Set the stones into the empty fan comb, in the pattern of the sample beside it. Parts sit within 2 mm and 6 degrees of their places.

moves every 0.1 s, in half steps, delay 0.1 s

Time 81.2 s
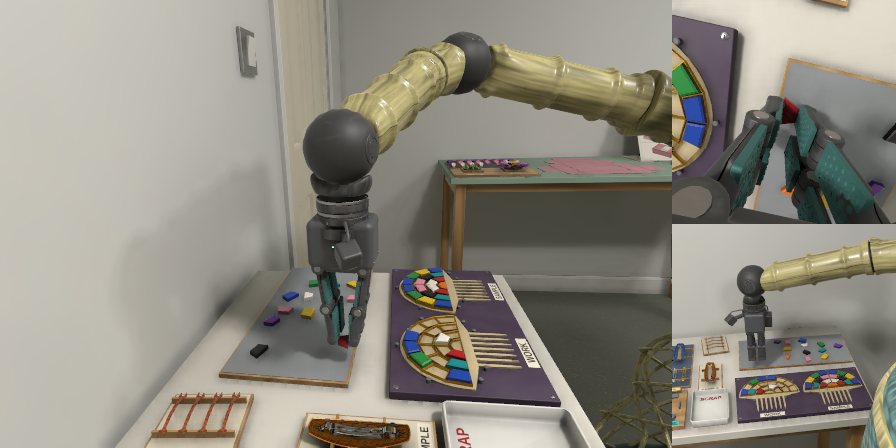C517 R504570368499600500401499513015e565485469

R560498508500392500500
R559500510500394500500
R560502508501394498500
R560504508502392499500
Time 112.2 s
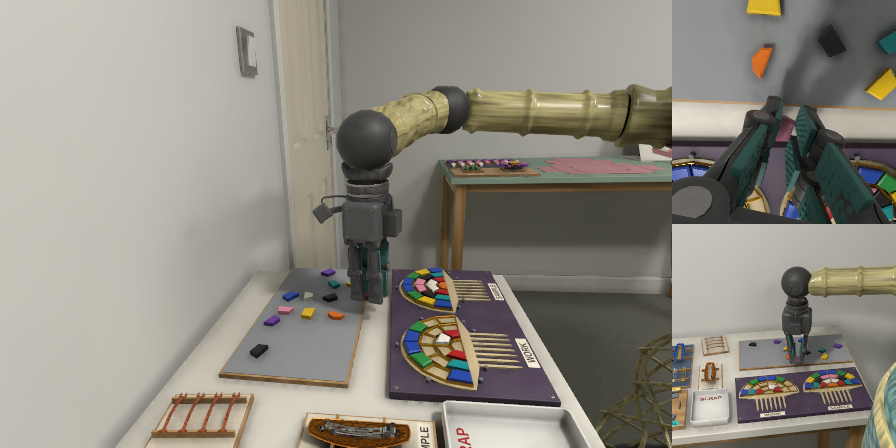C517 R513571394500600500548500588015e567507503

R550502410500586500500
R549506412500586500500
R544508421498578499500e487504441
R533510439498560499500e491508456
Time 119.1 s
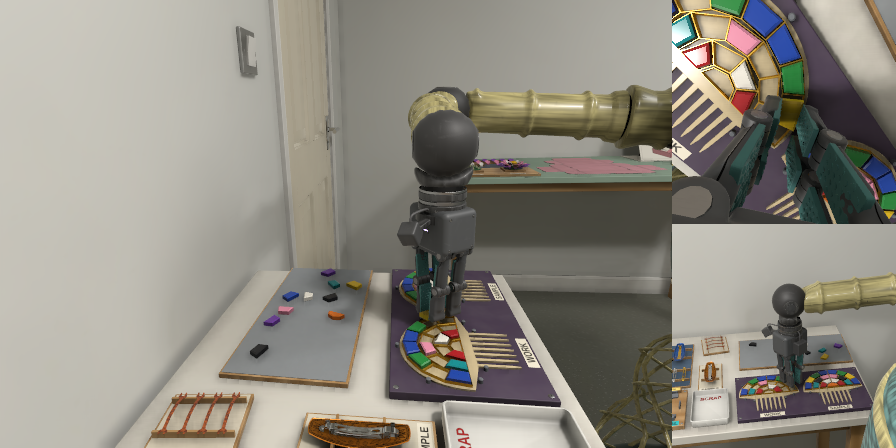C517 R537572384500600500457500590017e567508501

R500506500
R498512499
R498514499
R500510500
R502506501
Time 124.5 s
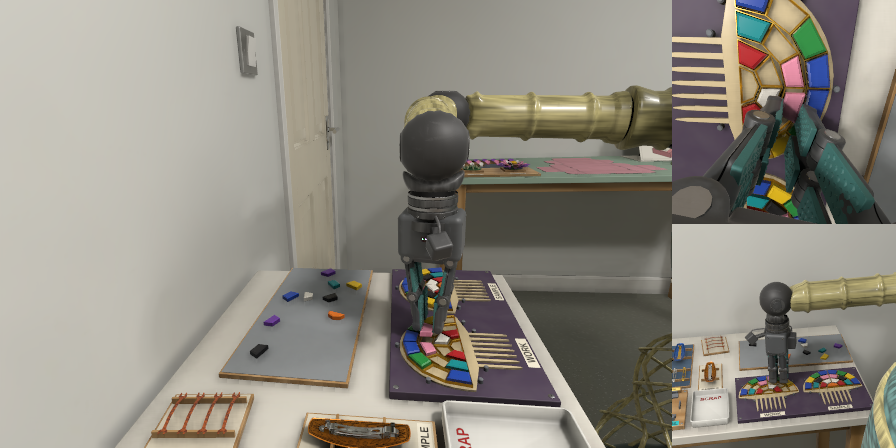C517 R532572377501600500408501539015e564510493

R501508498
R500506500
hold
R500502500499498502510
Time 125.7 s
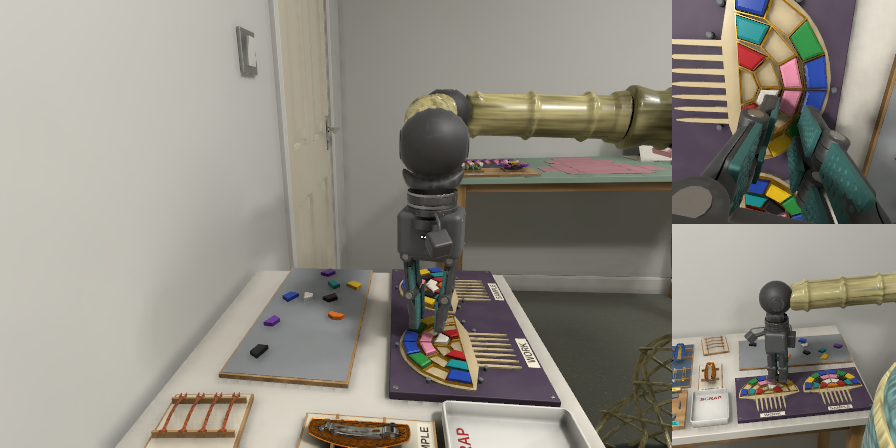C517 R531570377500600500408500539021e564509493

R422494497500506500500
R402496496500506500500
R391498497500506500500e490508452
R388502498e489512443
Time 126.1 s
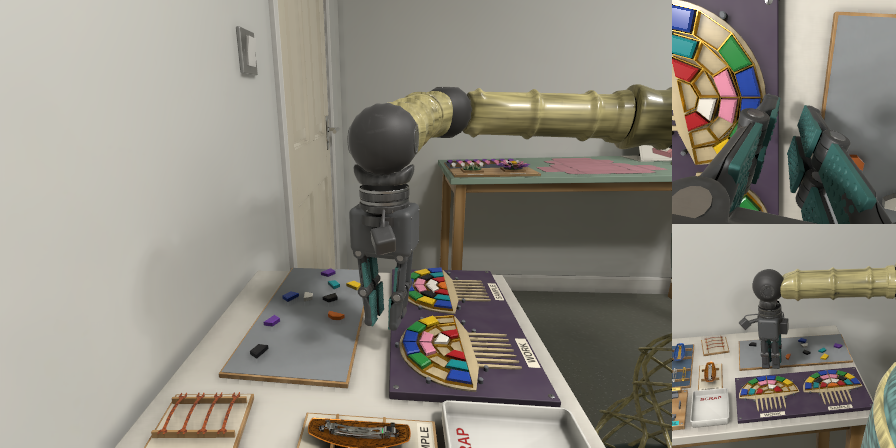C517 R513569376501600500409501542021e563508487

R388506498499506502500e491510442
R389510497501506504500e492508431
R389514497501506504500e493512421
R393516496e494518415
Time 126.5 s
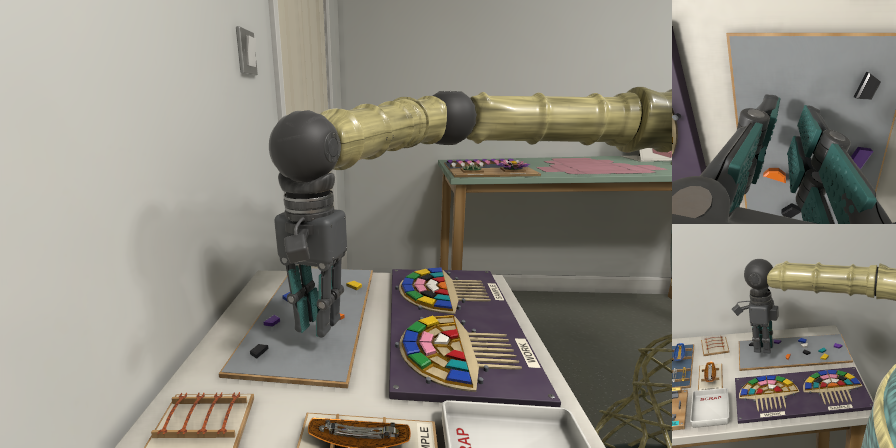C517 R489571375501600500411501545021e561511474

R418516498499504502500e499512429
R447514498e500512448
R473510499501502504500e501506475
Re500496494
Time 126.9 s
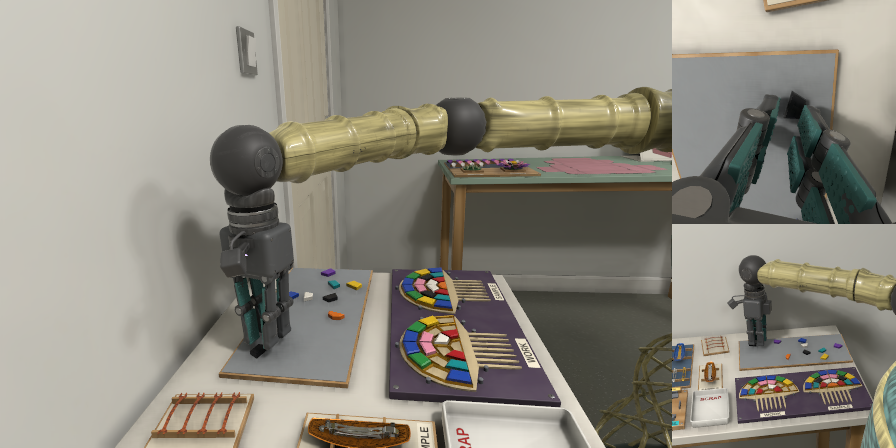C517 R474574374502600500412502548021e561514458

hold
hold
R500508500
R500516500
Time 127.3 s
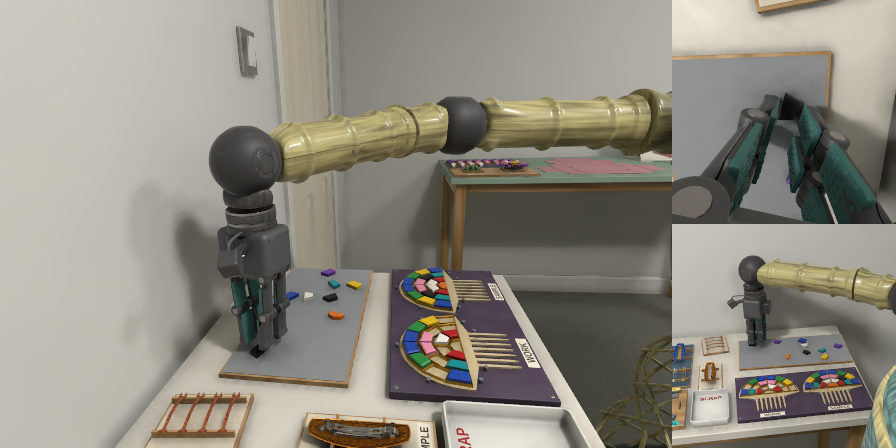C517 R473574375500600500412500548021e561514457

R500516500
R500510500
hold
R500500500500500500491
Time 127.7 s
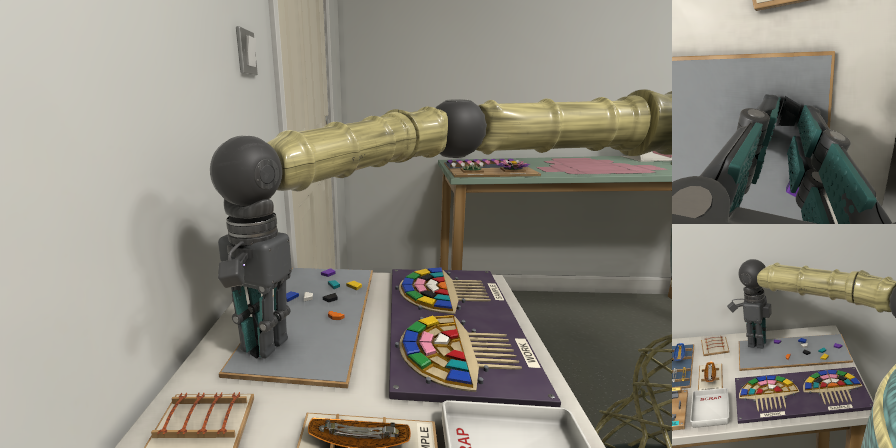C517 R473577374500600500412500548021e561515457

hold
hold
hold
R500498500
R500486500
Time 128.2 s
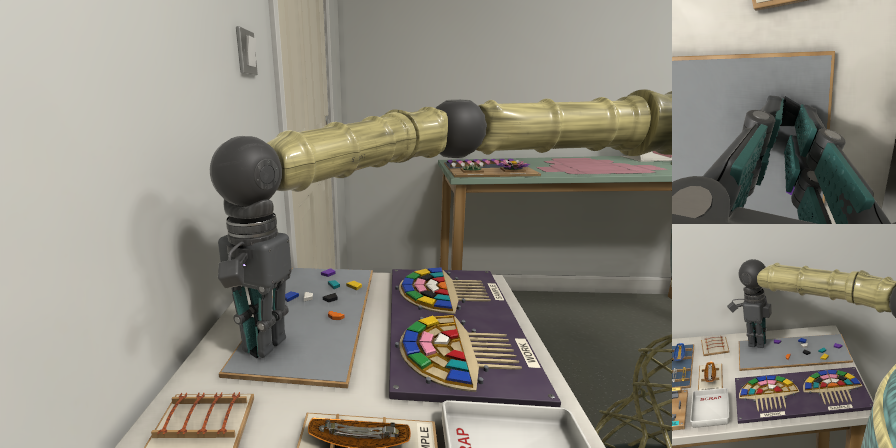C517 R473577375500600500412500548015e561515457

R504474499500504500500
R525474492500524500500
R547484486500544500500
R565488481500562500500
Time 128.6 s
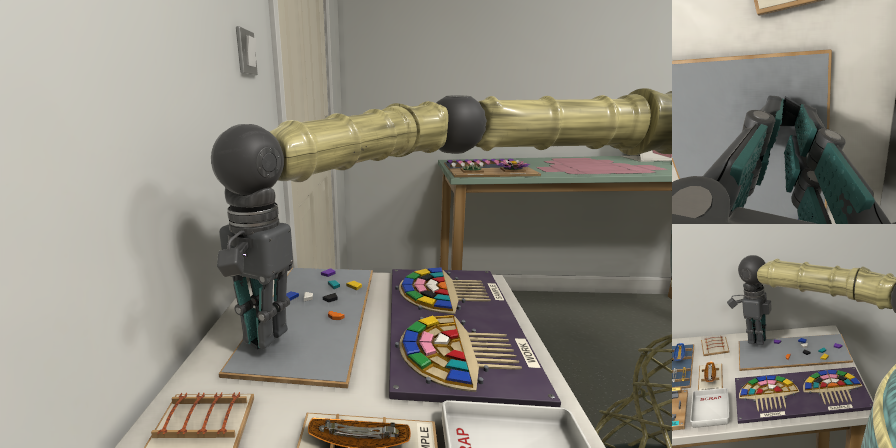C517 R475573374500600500416500554015e561513459

R577488477499572498500e500494544
R582488475499576498500
R584492475501580498500
R586496474501580498500
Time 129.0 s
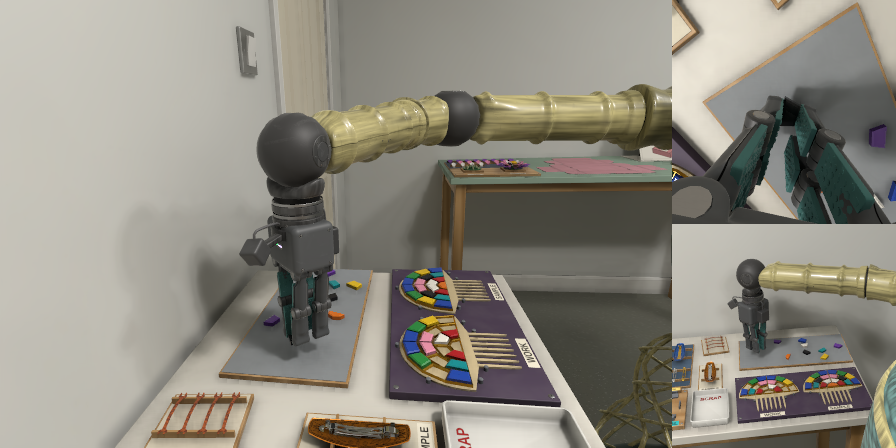C517 R491570370499600500453500588015e561510468

R584496475499580498500
R586498474499580498500
R584500473501580498500
R584504473501582498500
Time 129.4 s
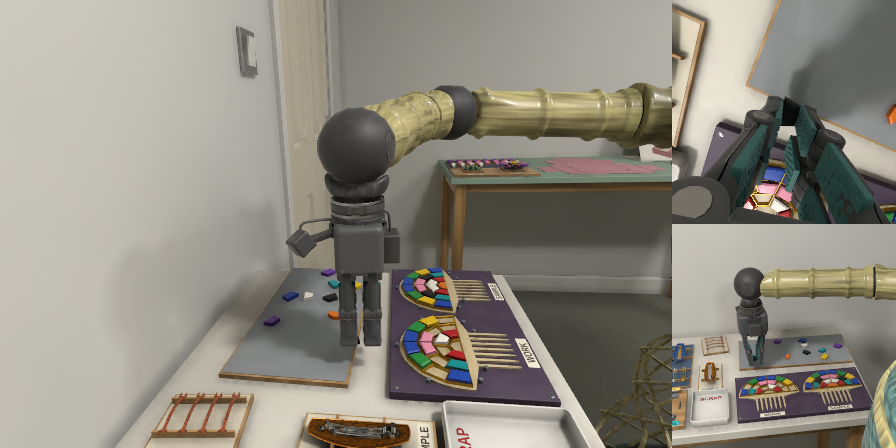C517 R509570365500600500511500599015e561508474

R584506475500580500500e501496504
R581508477500576500500
R568508479499564498500
R548506484499546498500
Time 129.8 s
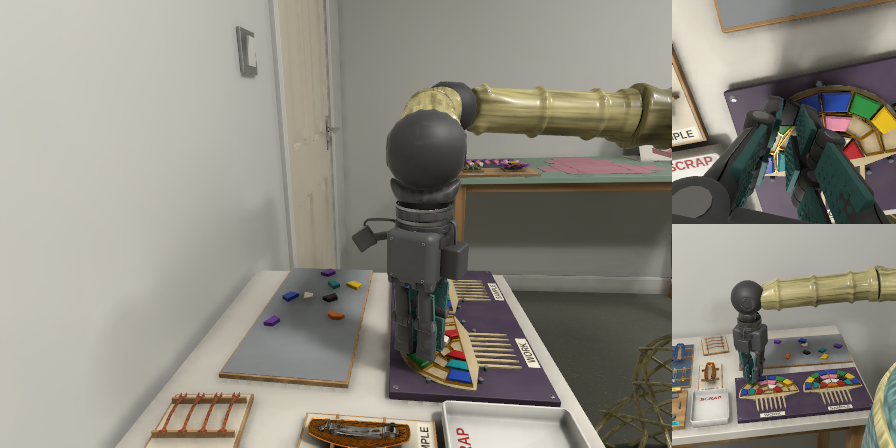C517 R527571360499600500565500576015e562506475

R525506490501524498500
hold
hold
hold
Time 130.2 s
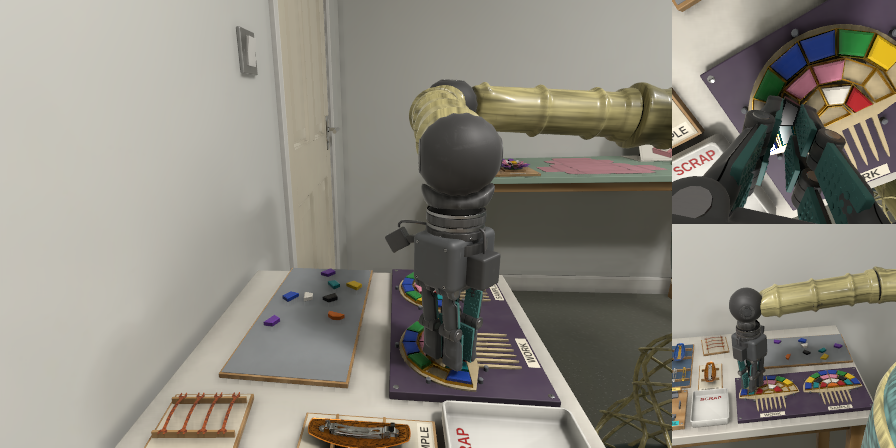C517 R533572358500600500579500561015e562505475

R500502500
R500506500
R500508500
R500506500
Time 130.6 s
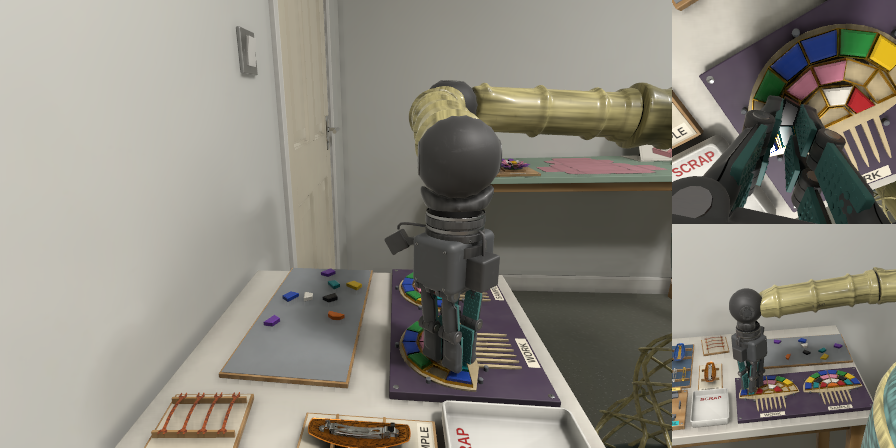C517 R533573358500600500579500561015e562506475

hold
R500502500500502500510
R500500500500502500509
R500500500
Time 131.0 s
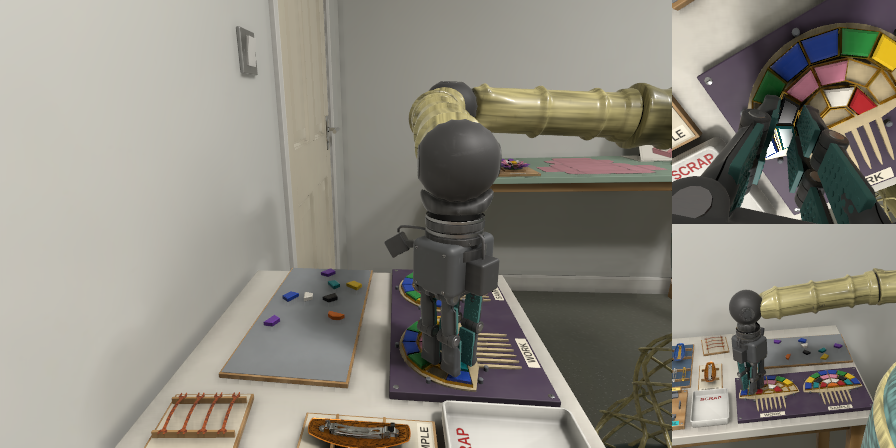C517 R533574358500600500580500560024e562506475

hold
R500498500
R500488500
R497476503
R481478516500512500500
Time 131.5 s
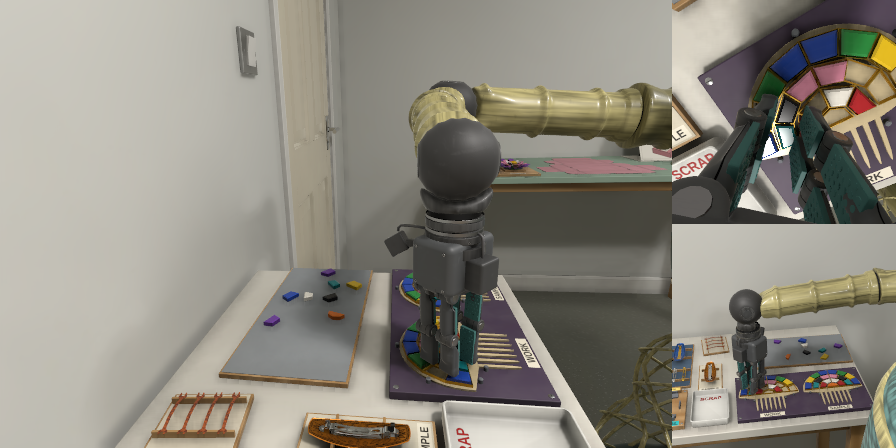C517 R533573358500600500580500560024e562505475

R461486535500528500500
R435492557500544500500e505502536
R420494573499554502500
R411496581499560502500
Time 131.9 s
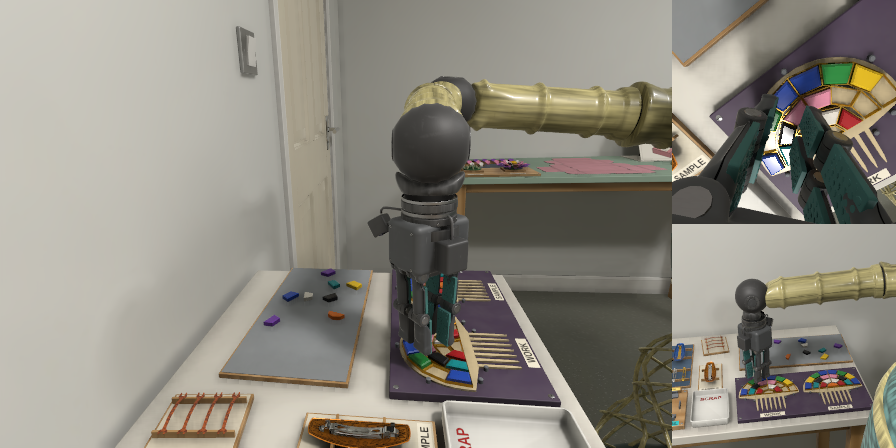C517 R525569365500600500590500544024e562504479

R409498581500562500500
R410502579500562500500
R411506581500562500500e503508526
R411508581499562502500e502510521
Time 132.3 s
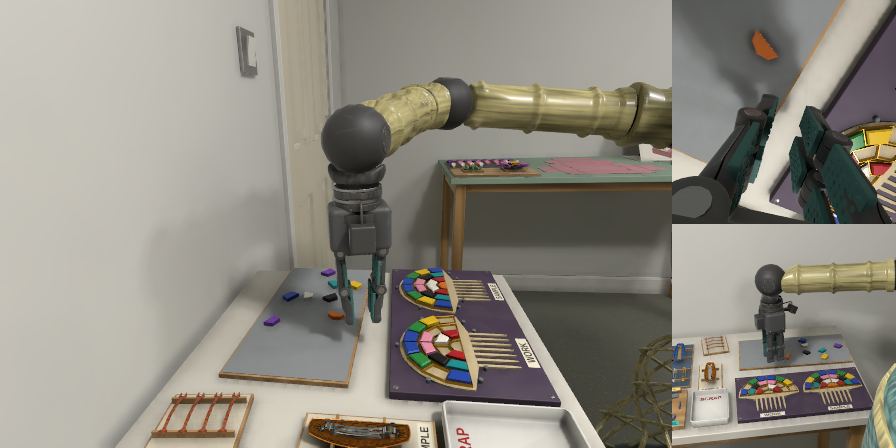C517 R505569382500600500600500500024e564504487

R415510576501558502500e503508513
R439508556502542501500e500508506
R464504532500524500500
R476504520499516502500
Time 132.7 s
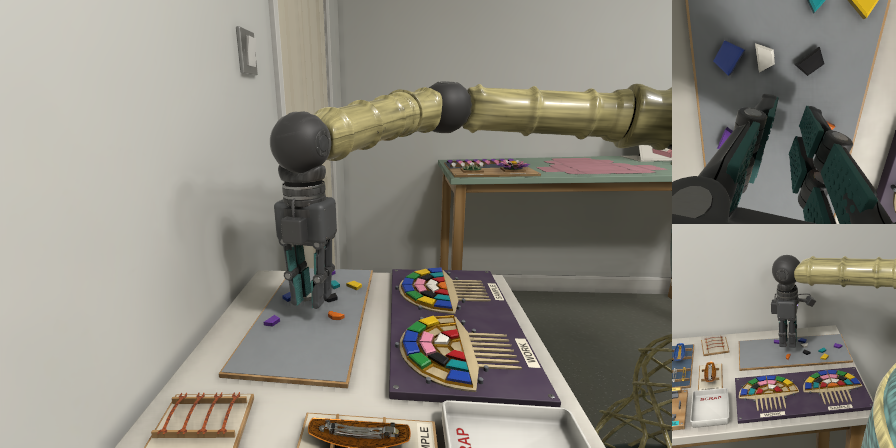C517 R488571397501600500591499460024e564506491

R478506519501516502500e501492498
R479506515502516501500e503444482
R479502517500516500500e508398469
R475496522499516502500e511400468
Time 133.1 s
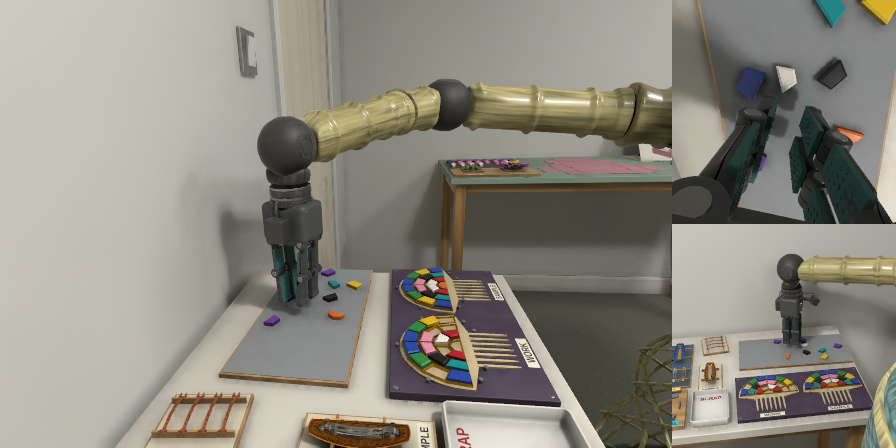C517 R483573402501600500586499448024e564502489

R472500528499518502500e509420461
R467510530500522500500e508438455
R473506524500518500500e506456462
R487500511
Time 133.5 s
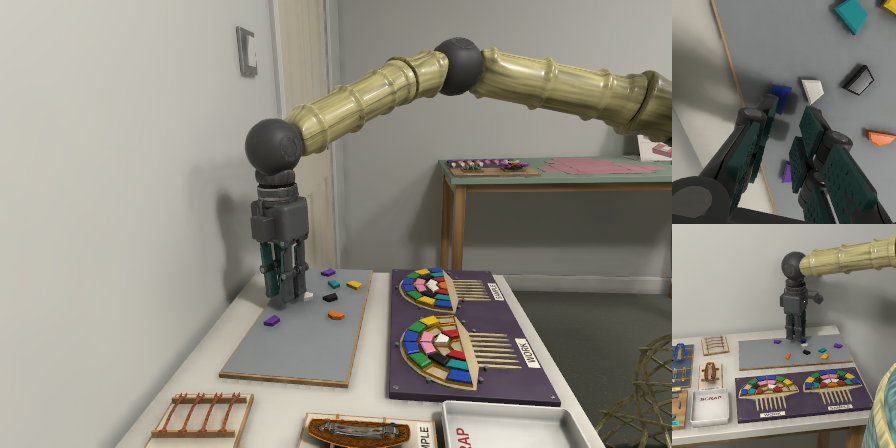C517 R477574407500600500577500437024e566484481

hold
hold
hold
R502508499
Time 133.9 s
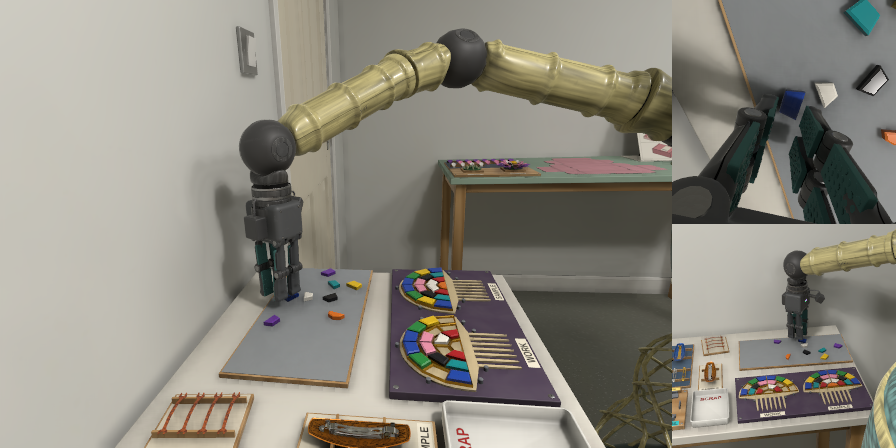C517 R475574409500600500575500434024e567481479

R502516501
R501516502
R502510501
hold
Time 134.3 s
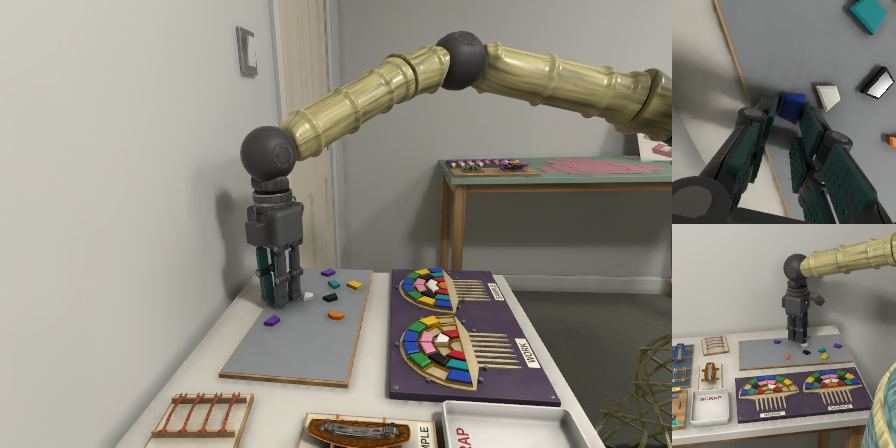C517 R475576409500600500575500434024e566483479

R500500500500500500490
hold
R500500500
hold
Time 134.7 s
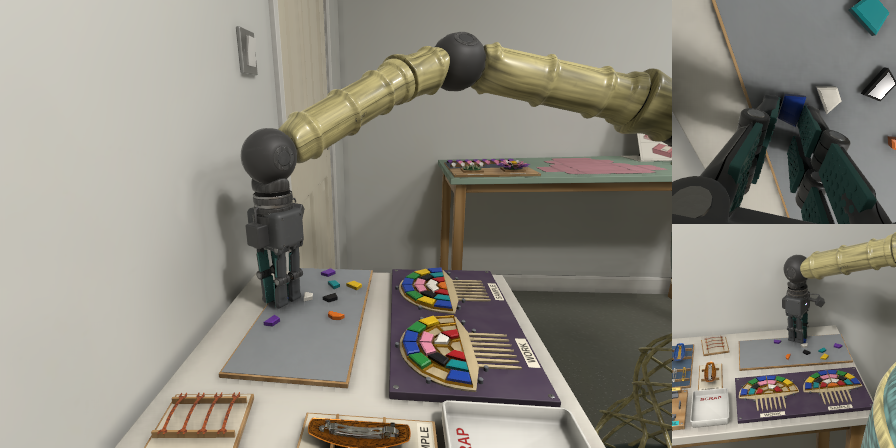C517 R475577409500600500575500434017e566483479

R501498498
R501486498
R504474499500498500500
R523474492500478500500
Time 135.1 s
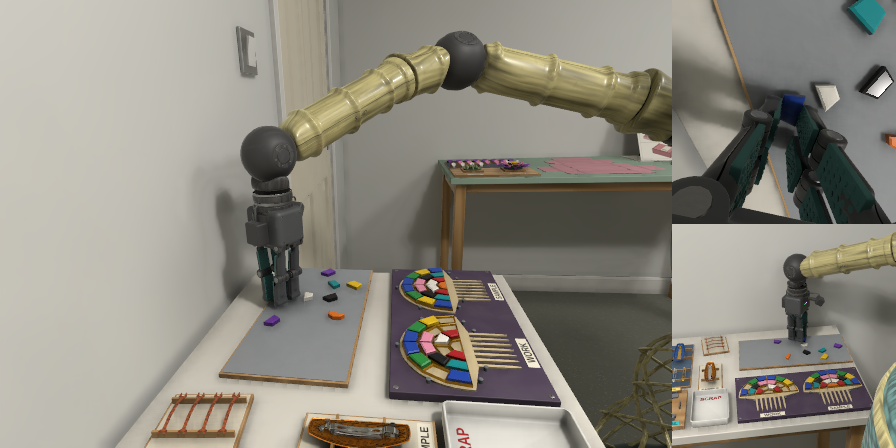C517 R475575408500600500575500434017e566482479

R548484482500454500500
R576488471500426500500
R597486464500406500500
R606488463500396500500
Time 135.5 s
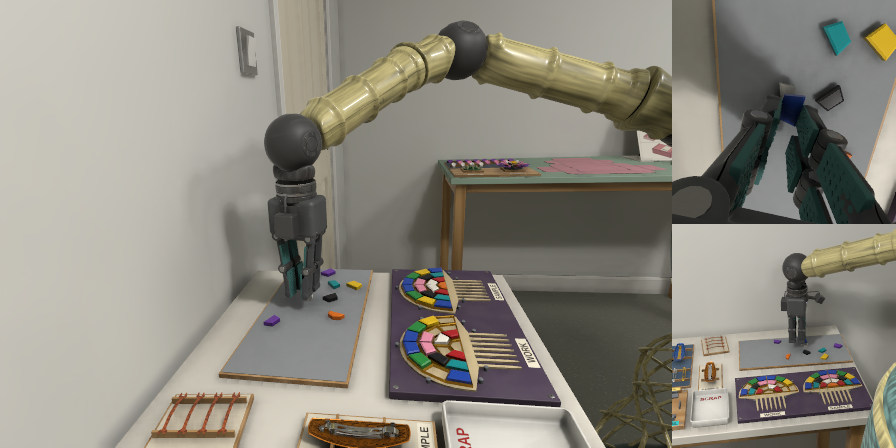C517 R487571404499600500596500471017e569477484

R608490461501394498500
R608494461501394498500
R609498459501394498500
R609500459501394498500
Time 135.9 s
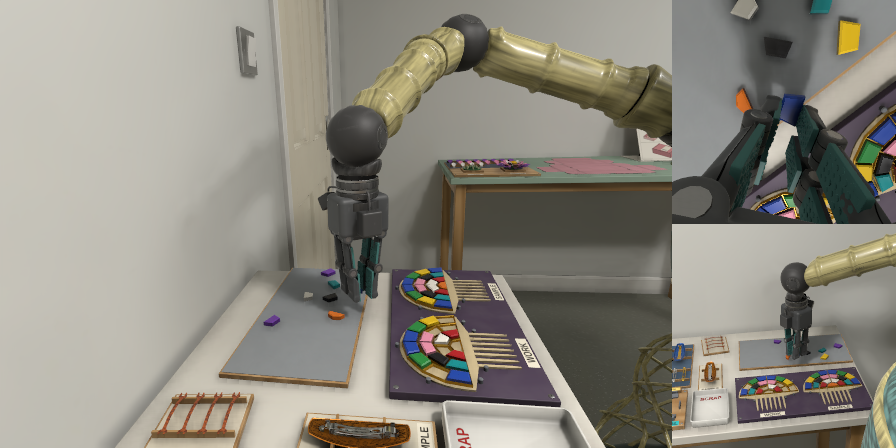C517 R511570396499600500588501548017e572472492

R609504459501394498500
R609508459501394498500
R604510462501400498500e494522507
R581510470501420498500e495520505
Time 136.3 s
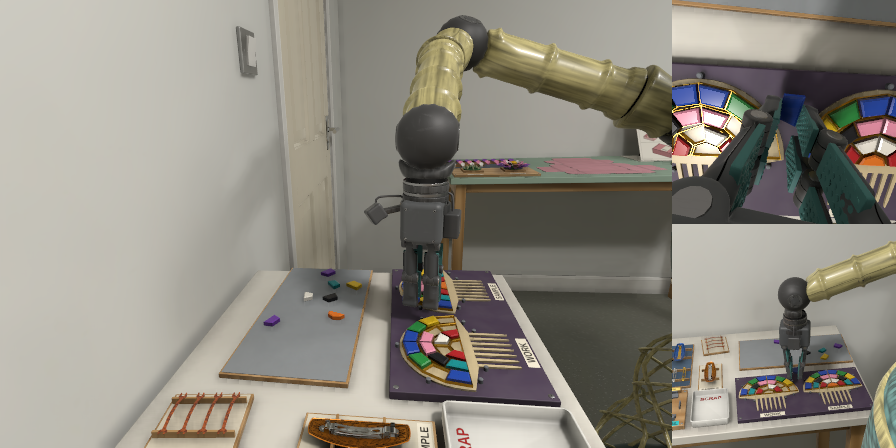C517 R534570388499600500528500596017e573472495

R553510481501446498500
R525504490499474498500
hold
hold
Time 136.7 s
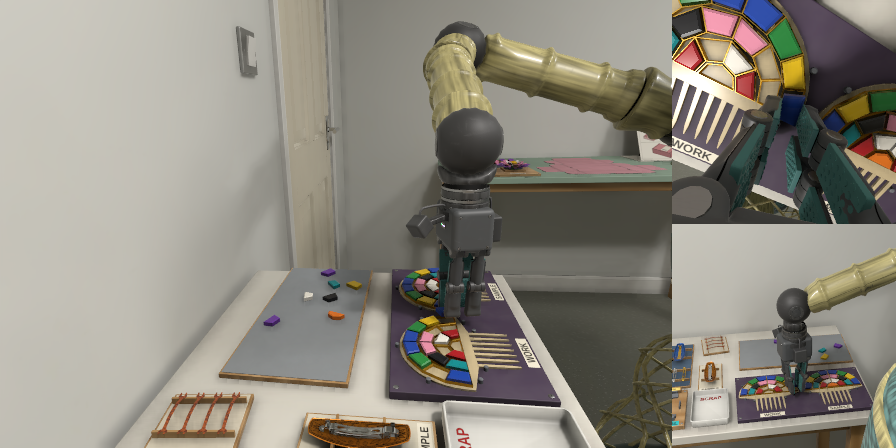C517 R544572385500600500494500600017e572475496

hold
R498506499
R498514499
R500514500
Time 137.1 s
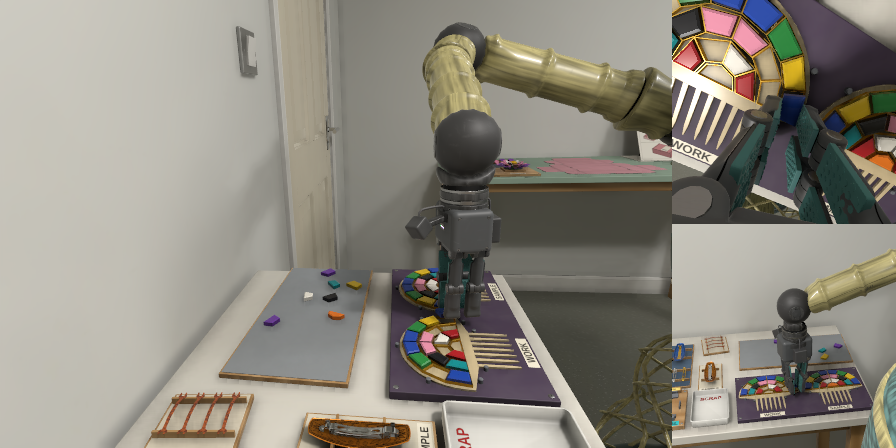C517 R544573385500600500494500600017e572476496

R500510500
hold
R500502500500500500510
R500502500500500500504
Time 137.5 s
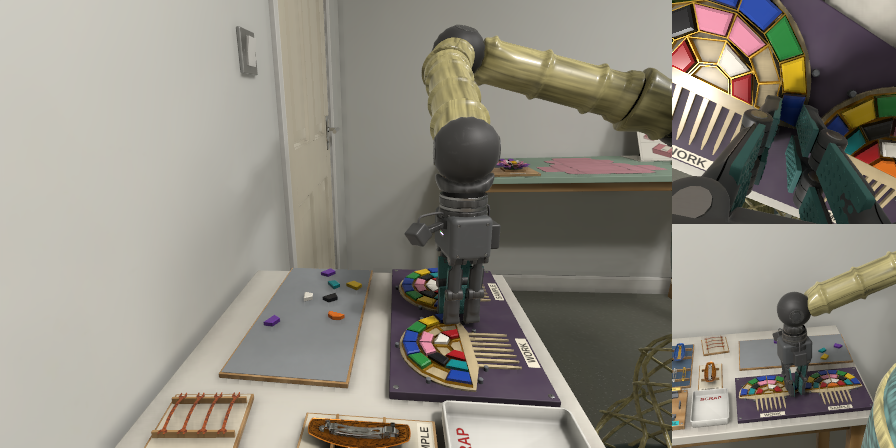C517 R544575385500600500494500600017e571477496

R500498500
R501486498
R496476501
R478478513502494501500
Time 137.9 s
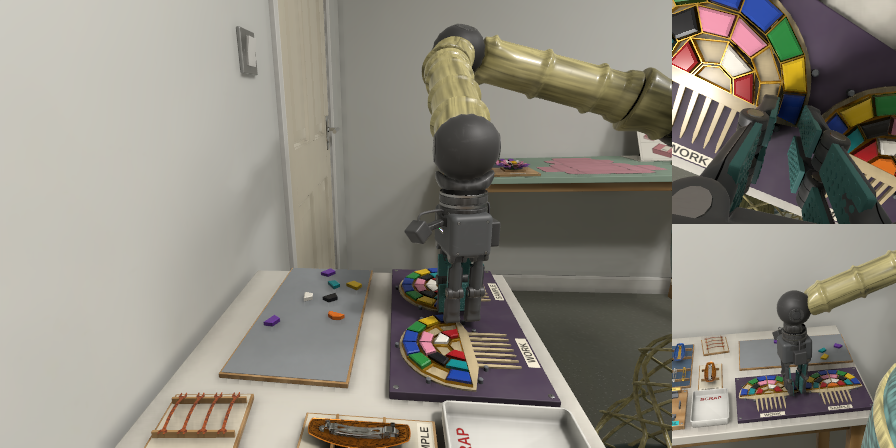C517 R544573385500600500494500600021e572476496

R455486527500486500500
R428492544500478500500
R406494557500472500500
R396498563500468500500
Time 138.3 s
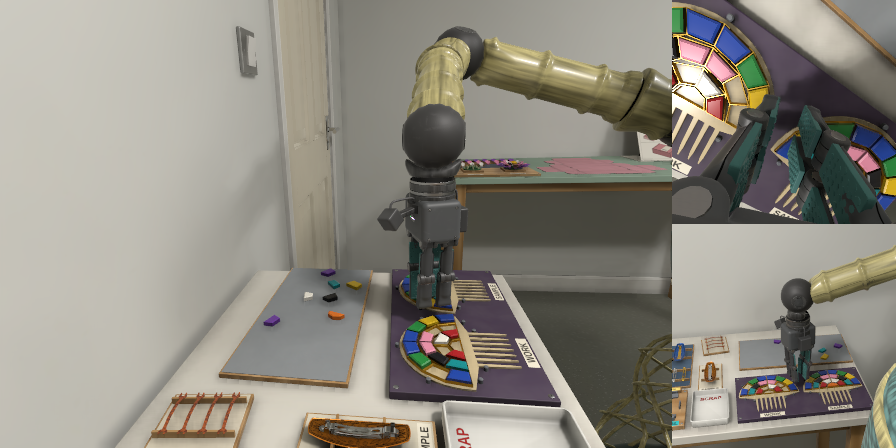C517 R532570392500600500482500598021e572477500

R396504563500468500500
R396512563501468502500
R399516559501470502500
R421516545501476502500
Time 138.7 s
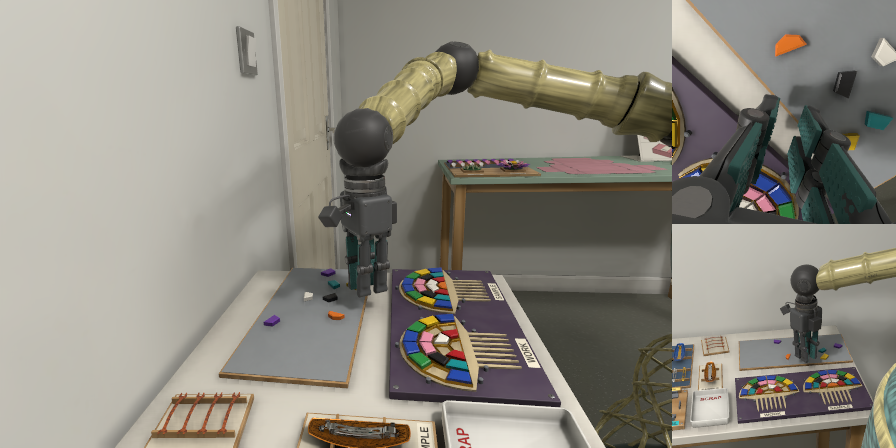C517 R509571405500600500459500591021e572484504

R448514531499484502500
R475508514
hold
hold
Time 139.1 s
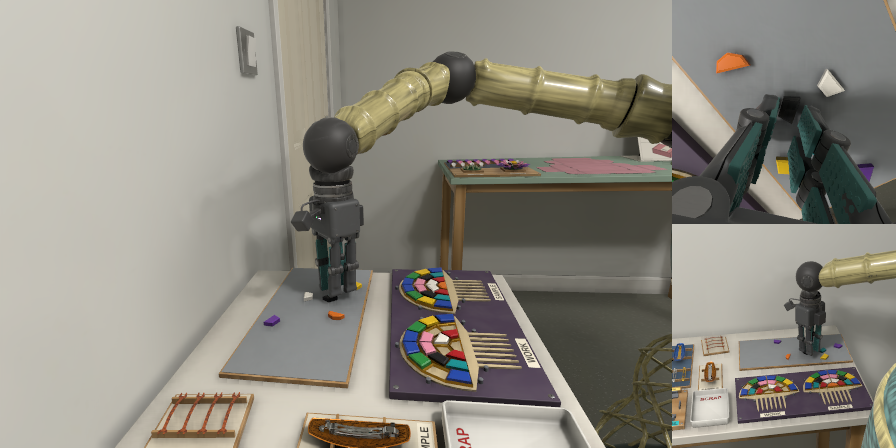C517 R499574411500600499450501587021e571489505

hold
hold
R500508500
R500516500502498501500
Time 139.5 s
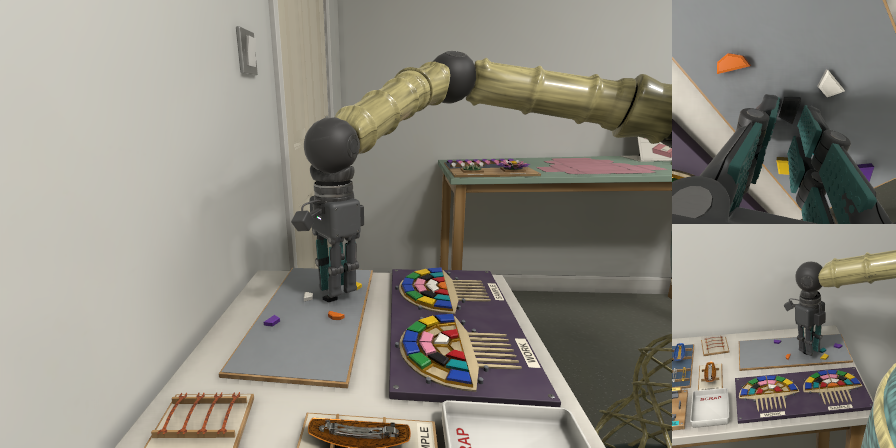C517 R499574410500600500450500587021e571489505

R500516500
R500510500500500500500
hold
R500502500500500500490
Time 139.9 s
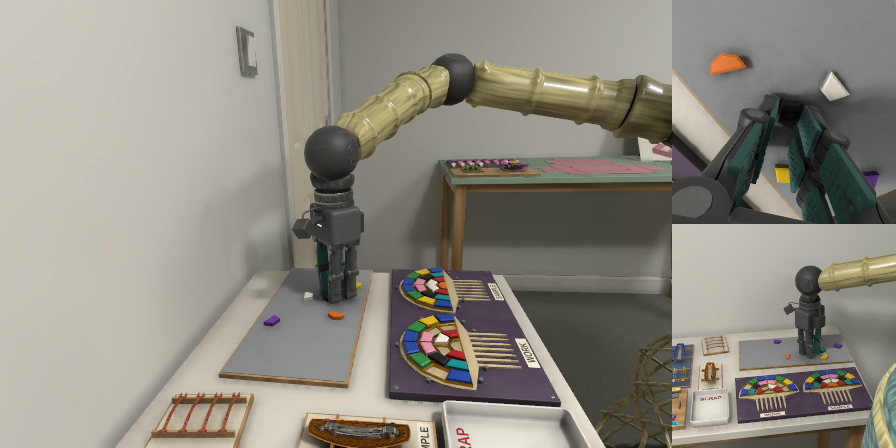C517 R499577411500600500450500587021e570490504

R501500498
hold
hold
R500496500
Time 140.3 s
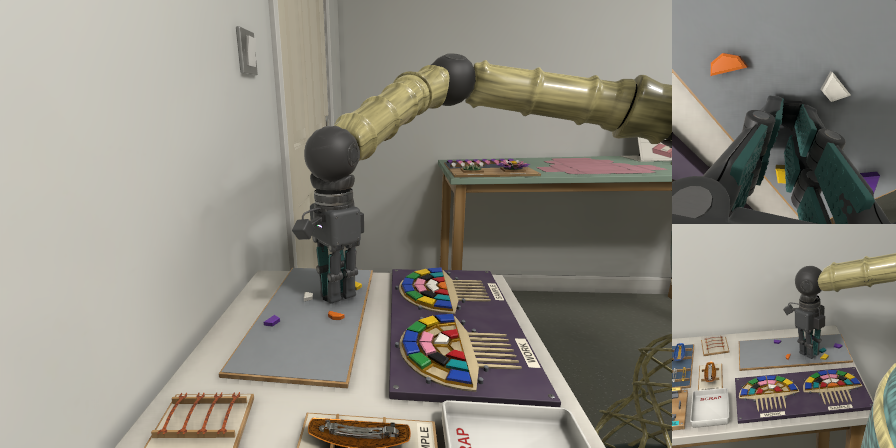C517 R499577410500600500450500587015e570491504

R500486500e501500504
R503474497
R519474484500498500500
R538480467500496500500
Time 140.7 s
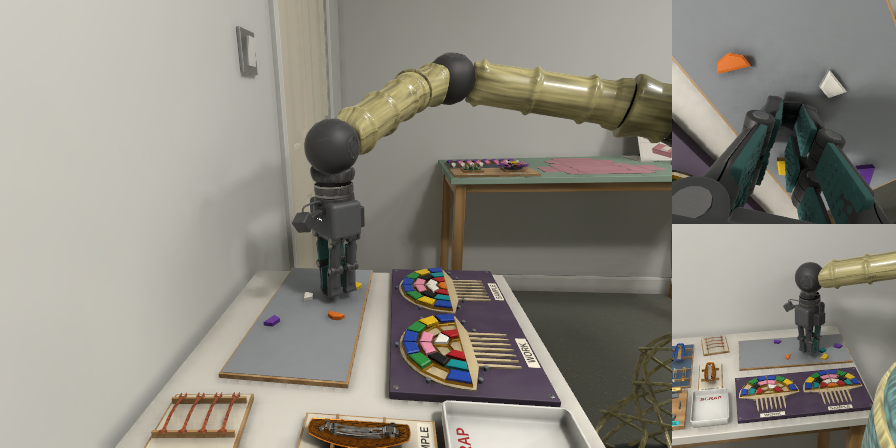C517 R500573410500600500450500586015e570490505

R560482446500494500500
R579484430500492500500
R587490424500492500500
R585496424501492498500
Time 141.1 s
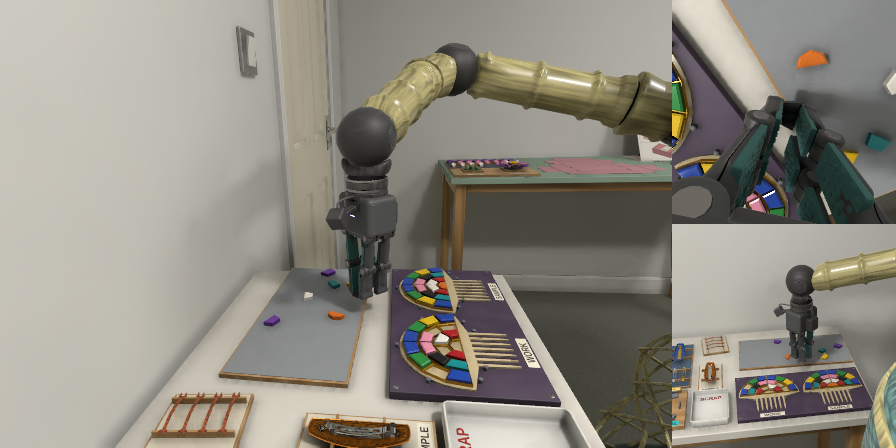C517 R514570398499600500445499584015e571485502

R585502424499492498500
R583508425499492498500
R565510443500494500500
R542510462500496500500
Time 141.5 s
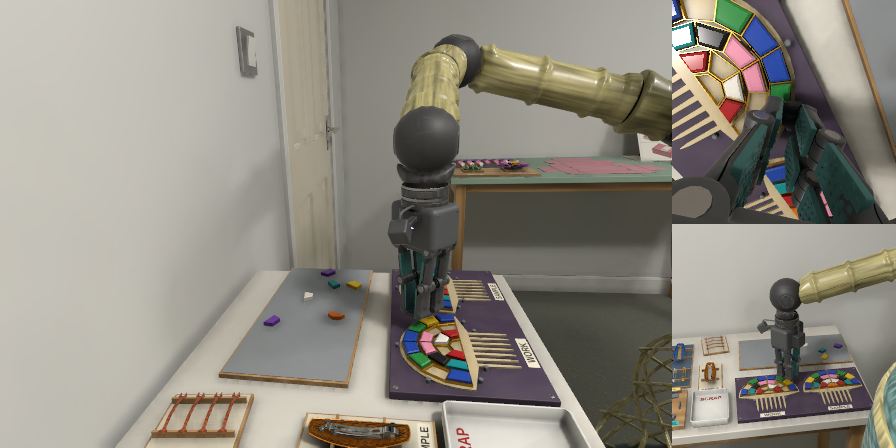C517 R532571382500600500441500580015e569482494

R519506482
hold
hold
R500502500
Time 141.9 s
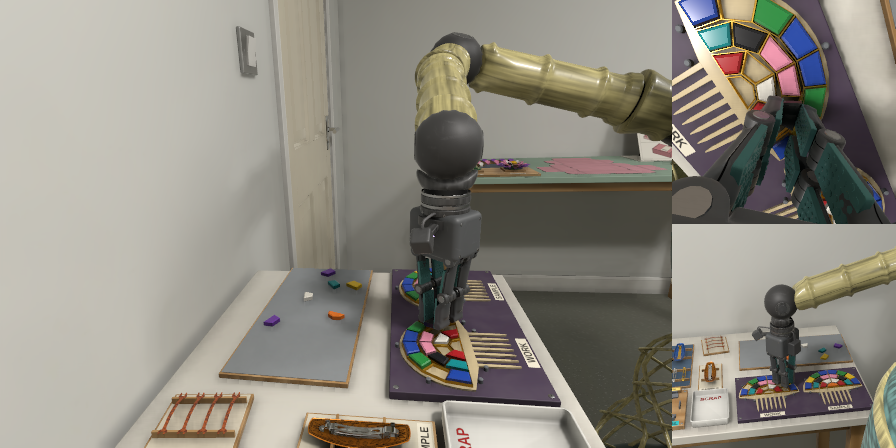C517 R536572379500600500440500580015e569481491

R501506498e498512501
R501508498e498512501
R500508500
hold
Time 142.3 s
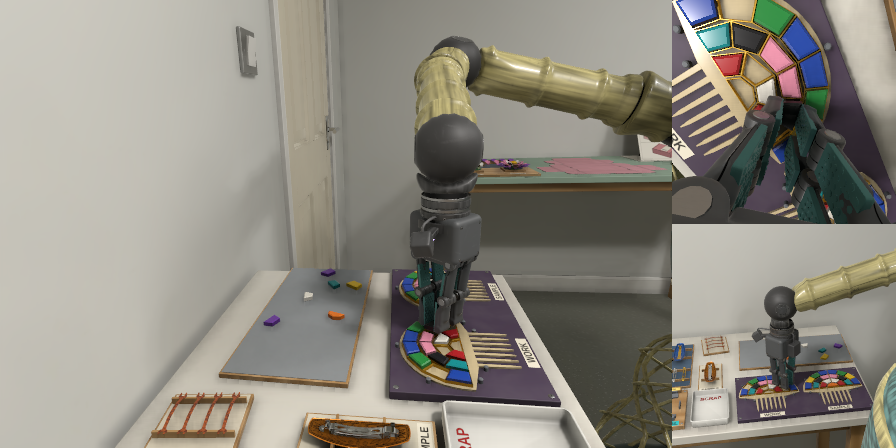C517 R536573379500600500440500580015e568483491

R500502500500500500510
R500500500500500500506
hold
hold
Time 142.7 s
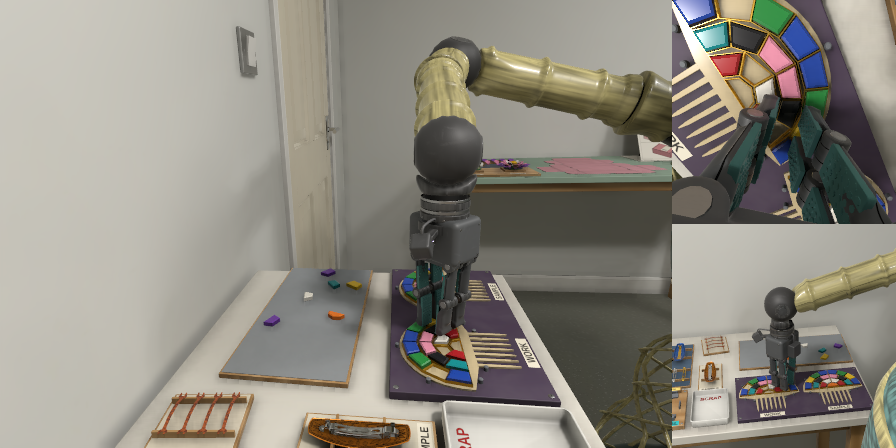C517 R536574379500600500440500580021e568483491

R500498500
R500488500
R499478502500496500500
R487478517500484500500
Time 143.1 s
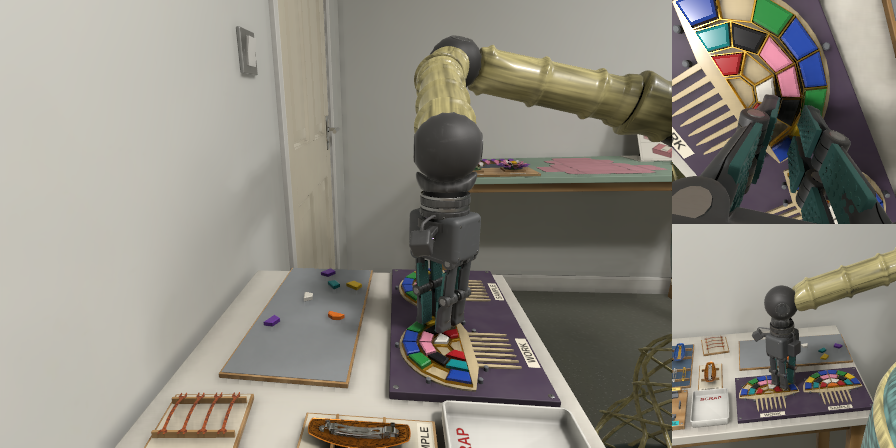C517 R536572379500600500439500580021e568483491

R469486539500470500500
R445492564500450500500
R432496581500434500500
R428498588500428500500
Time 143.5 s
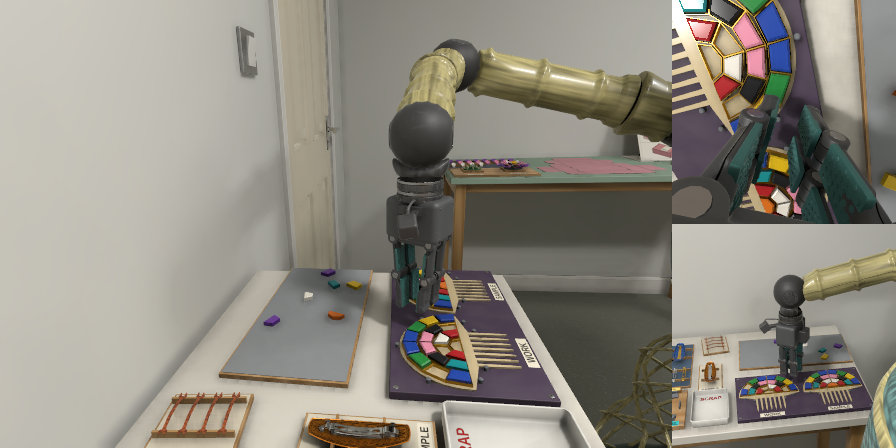C517 R527569389500600500419500559021e570484497

R426500588500428500500
R426506590502426501500
R426512590502426501500
R426514588500428500500
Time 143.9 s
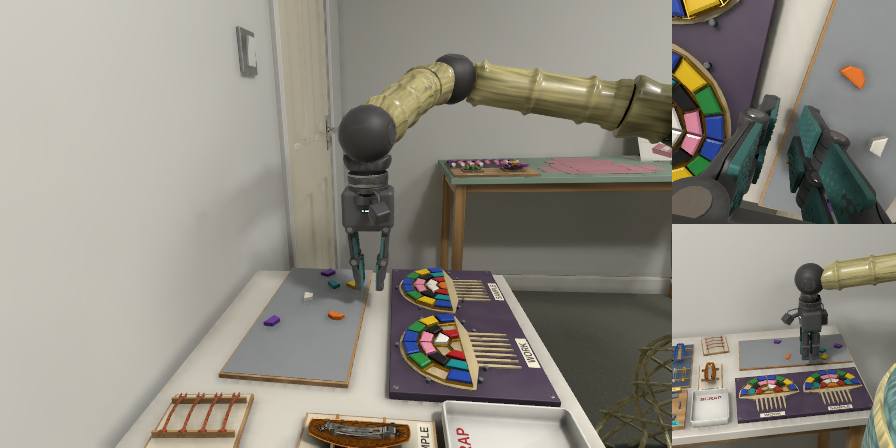C517 R511570408500600500400500508021e572490509

R432516583500430500500
R445516566501444502500
R464514542501464502500
R483508518501482502500
